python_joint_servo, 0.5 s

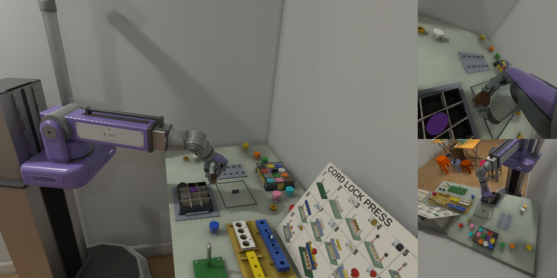R joints 3 87 28 34 -68 -65, 612 73 905, 1 1 -100, 59 81 1, 28, tips 15 23 122, 24 66 123, 6 65 123, -8 29 64, -17 31 57. Torso joints 632. Base. Camera 712 -907 1539, -11 90 -43, 99 13 1
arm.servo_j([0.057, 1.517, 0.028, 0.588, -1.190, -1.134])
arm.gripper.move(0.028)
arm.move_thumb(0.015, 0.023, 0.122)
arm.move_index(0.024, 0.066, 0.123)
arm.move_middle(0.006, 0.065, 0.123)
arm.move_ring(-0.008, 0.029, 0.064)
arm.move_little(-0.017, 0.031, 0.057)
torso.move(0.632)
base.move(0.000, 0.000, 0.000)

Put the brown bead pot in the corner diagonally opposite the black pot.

arm.servo_j([0.242, 1.508, 0.042, 0.636, -1.378, -1.419])
arm.gripper.move(0.013)
arm.move_thumb(0.017, 0.043, 0.116)
arm.move_index(0.023, 0.055, 0.121)
arm.move_middle(0.006, 0.056, 0.119)
arm.move_ring(-0.008, 0.029, 0.063)
